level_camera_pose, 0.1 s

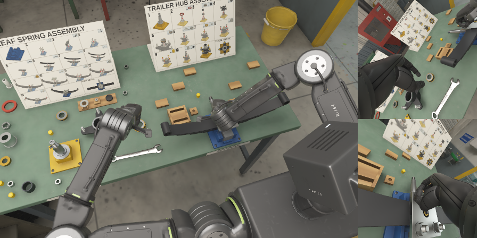R 171 892 517, 1 100 7, 12 -8 99, 0, tips 17 46 81, 16 42 93, 6 38 53, -8 36 47, -19 35 43. L -114 756 398, 0 100 1, -13 1 -99, 6, tips 12 -26 104, 13 -52 105, 5 -36 63, -8 -34 56, -18 -33 50. Base. Camera 988, 3 88 48, 100 -3 0
R543723379501600507512492599000t500500500i500500500m500500500r500500500l500500500 L471689350500600501487501401006t500500500i500500500m500500500r500500500l500500500 B500500500

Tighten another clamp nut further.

R545723379501600508513492599006t497478509i499513499m500498506r500497506l501499505 L472689350500600501487500401006i500499500m500500499r500500499 B500500501
